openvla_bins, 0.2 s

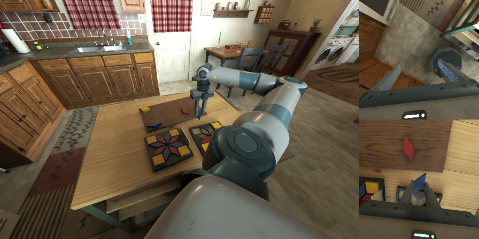R 126 -42 763, 0 75 66, 94 -23 26, 34. L -506 405 -30, 0 76 66, 52 -56 64, 128. Base. Head -59 41. Camera 545, 0 -75 -66

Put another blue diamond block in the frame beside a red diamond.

146 145 107 128 130 130 49 128 128 128 128 128 128 255 128 128 128 128 128
